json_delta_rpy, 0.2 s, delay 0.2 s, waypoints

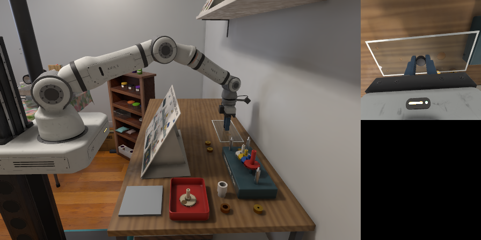R 730 261 874, 0 0 -100, -2 -100 0, 23. Base. Camera 459 -706 1324, 4 92 -39, 100 -4 1

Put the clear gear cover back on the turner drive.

{"arm": {"position": {"x": 2.1, "y": -38.5, "z": 91.4}, "rotation": {"roll": -0.2, "pitch": 0.0, "yaw": 0.0}, "grip": 0.00}, "base": {"forward": 0.2, "left": -0.1, "turn_left": 0.0}}
